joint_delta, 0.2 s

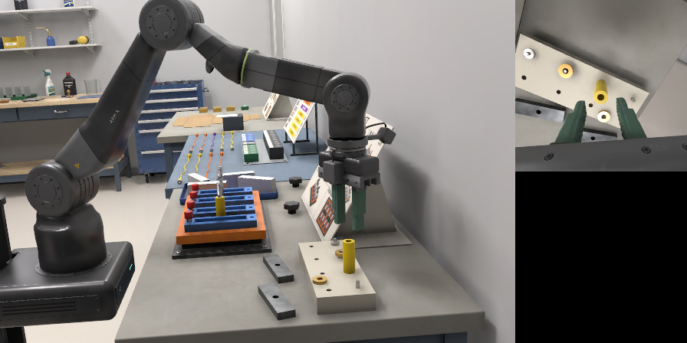R joints 17 48 57 0 75 -47, 638 -243 133, 0 0 -100, 50 -86 0, 38. Torso joints 455. Base. Camera 449 -1183 454, 3 97 -23, 100 -4 -6

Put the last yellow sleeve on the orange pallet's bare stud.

R500507514499476506500 B500500500
